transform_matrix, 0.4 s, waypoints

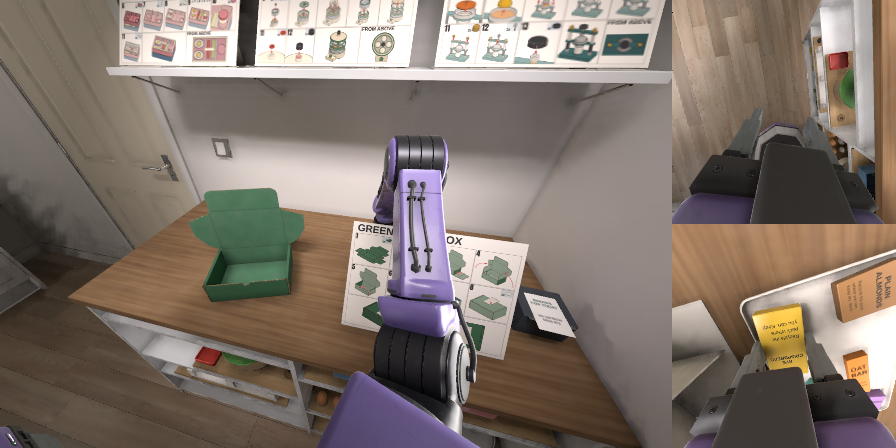R 272 -684 41, 0 0 -100, 24 -97 0, 56. L 484 111 166, 34 0 -94, -1 -100 0, 60. Base. Head -59 36. Camera 96 -77 618, 42 -69 -59, -86 -52 0
right matrix: 0.971 0.239 -0.004 0.272 0.239 -0.971 -0.004 -0.684 -0.005 0.003 -1.000 0.041; gripper: 0.056
left matrix: 0.939 -0.009 0.343 0.484 -0.009 -1.000 -0.001 0.111 0.343 -0.002 -0.939 0.166; gripper: 0.060
base: 0.000 0.000 0.000
head: -1.028 0.630

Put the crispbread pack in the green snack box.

right matrix: 1.000 -0.012 -0.007 0.356 -0.012 -1.000 -0.002 -0.632 -0.007 0.002 -1.000 0.166; gripper: 0.052
left matrix: 0.939 -0.009 0.344 0.484 -0.009 -1.000 -0.002 0.112 0.344 -0.001 -0.939 0.166
